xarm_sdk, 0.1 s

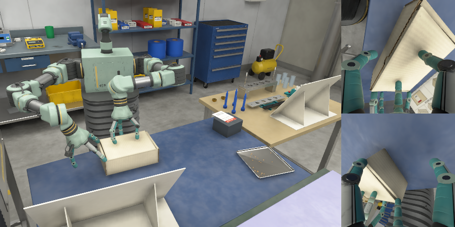R 574 -134 72, -7 44 -90, -81 -55 -20, 142, tips 0 -81 147, 71 40 146, -68 39 148. L 499 15 89, 27 3 -96, 37 92 13, 101, tips 0 58 147, 50 -29 147, -52 -29 146. Base. Camera 1521 -115 764, -83 28 -47, 30 95 4
right.set_servo_cartesian([574.0, -134.0, 71.9, -167.2, 23.1, -50.7])
right.set_gripper_position(850)
right.move_thumb(0.0, -80.8, 146.9)
right.move_index(70.5, 40.4, 146.1)
right.move_middle(-67.6, 39.2, 148.0)
left.set_servo_cartesian([499.4, 15.3, 89.4, 172.1, 13.6, 156.1])
left.set_gripper_position(604)
left.move_thumb(0.0, 57.6, 147.0)
left.move_index(50.3, -29.4, 146.9)
left.move_middle(-52.1, -28.8, 146.5)
base.move(0.0, 0.0, 0.0)

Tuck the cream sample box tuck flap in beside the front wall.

right.set_servo_cartesian([574.3, -134.5, 70.8, -167.2, 23.1, -50.8])
right.set_gripper_position(668)
right.move_thumb(0.0, -63.8, 151.5)
right.move_index(70.5, 40.3, 146.2)
right.move_middle(-38.4, 25.8, 153.0)
left.set_servo_cartesian([499.6, 15.0, 89.2, 172.1, 13.5, 156.1])
left.set_gripper_position(596)
left.move_thumb(0.0, 56.9, 146.9)
left.move_index(50.4, -29.3, 146.9)
left.move_middle(-48.0, -30.9, 146.5)
